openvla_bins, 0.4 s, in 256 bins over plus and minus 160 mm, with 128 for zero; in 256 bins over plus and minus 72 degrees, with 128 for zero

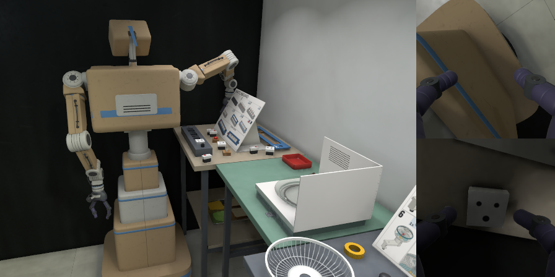R 135 -142 2011, -5 94 34, -89 11 -44, 58, tips 0 -38 146, 0 37 147. L -583 423 1609, 6 98 18, -95 0 30, 58, tips 0 38 146, 0 -37 147. Base. Camera 1454, 1 -94 -34

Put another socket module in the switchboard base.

127 138 132 129 129 128 117 128 128 128 128 128 128 128 128 128 128 128 128 119 128 128 128 128 128 128 128 128 128
